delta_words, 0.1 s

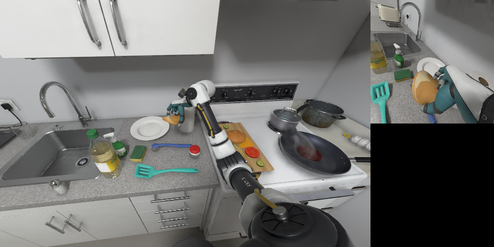R -57 398 548, -28 94 -20, -67 -4 74, 48, tips 15 3 124, 15 88 122, 6 44 73, -10 41 65, -22 39 58. Base. Head -33 37. Camera 619, 0 61 79, 100 0 0

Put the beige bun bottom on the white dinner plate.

R away 1 close 1t500501500i500499500m500500500r500500500l500500500 B536550486
